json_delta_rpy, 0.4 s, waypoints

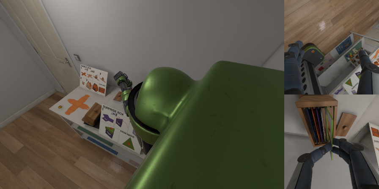R 526 -749 1064, 31 -26 -91, 89 42 18, 0, tips 0 -7 143, 12 6 145, -12 5 145. L 370 591 1026, 38 -33 -86, 70 -51 50, 126, tips 0 75 145, 12 -74 147, -12 -74 147. Base. Head -67 46. Camera 66 -74 1816, 28 -64 -72, -92 -40 0

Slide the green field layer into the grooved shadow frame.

{"right": {"position": {"x": 0.0, "y": 0.0, "z": -50.0}, "rotation": {"roll": -0.6, "pitch": -0.3, "yaw": -0.4}, "thumb": {"thumb_x": 0.0, "thumb_y": 27.2, "thumb_z": -17.1}, "index": {"index_x": 0.0, "index_y": -24.4, "index_z": -14.4}, "middle": {"middle_x": 0.0, "middle_y": -25.8, "middle_z": -16.7}}, "left": {"position": {"x": 0.3, "y": -0.1, "z": 0.6}, "rotation": {"roll": 0.2, "pitch": 0.0, "yaw": -0.4}, "thumb": {"thumb_x": 0.0, "thumb_y": 0.1, "thumb_z": 0.0}}, "base": {"forward": -0.2, "left": -0.2, "turn_left": 0.0}}
